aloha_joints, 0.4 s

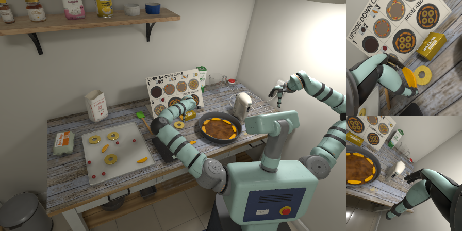R joints 137 81 -76 108 -118 113 -158, 470 -198 342, 0 0 -100, 100 0 0, 81, tips 13 -10 103, 18 89 104, 3 90 105. L joints 111 72 -93 94 94 -79 94, 640 283 107, 0 0 -100, -94 -34 0, 39, tips 12 -4 105, 13 -74 105, 6 -37 54. Torso joints 165. Base. Camera -410 458 964, 78 -9 -62, -9 -100 4
[1.931, 1.258, -1.628, 1.637, 1.644, -1.374, 1.643, 0.48, 0.012, -0.004, 0.105, 0.013, -0.074, 0.105, 0.006, -0.037, 0.054, 2.395, 1.412, -1.329, 1.892, -2.058, 1.974, -2.764, 1.00, 0.013, -0.010, 0.103, 0.018, 0.089, 0.104, 0.003, 0.090, 0.105, 0.165, 0.000, 0.000, 0.000]

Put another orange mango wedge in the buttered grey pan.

[1.956, 1.097, -1.594, 1.664, 1.636, -1.344, 1.617, 0.30, 0.013, -0.012, 0.105, 0.014, -0.067, 0.105, 0.006, -0.037, 0.054, 2.392, 1.413, -1.329, 1.894, -2.057, 1.971, -2.761, 1.00, 0.013, -0.010, 0.103, 0.018, 0.089, 0.104, 0.003, 0.090, 0.105, 0.166, 0.000, 0.000, 0.000]
